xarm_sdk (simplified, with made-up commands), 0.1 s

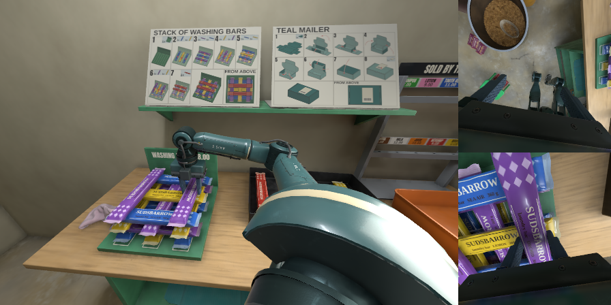R 454 -363 131, 1 0 -100, -87 -50 -1, 47. L 423 228 361, 0 0 -100, 0 -100 0, 110. Base. Head -55 26. Camera 82 -76 507, 52 -74 -44, -82 -57 0
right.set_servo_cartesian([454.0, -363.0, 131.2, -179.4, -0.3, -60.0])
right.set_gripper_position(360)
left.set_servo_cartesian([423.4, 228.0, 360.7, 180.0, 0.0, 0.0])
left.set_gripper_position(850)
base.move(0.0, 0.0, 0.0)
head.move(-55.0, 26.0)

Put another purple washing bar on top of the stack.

right.set_servo_cartesian([453.4, -362.2, 121.1, -179.4, -0.4, -60.4])
right.set_gripper_position(284)
left.set_servo_cartesian([423.1, 228.3, 360.7, 180.0, 0.0, 0.0])
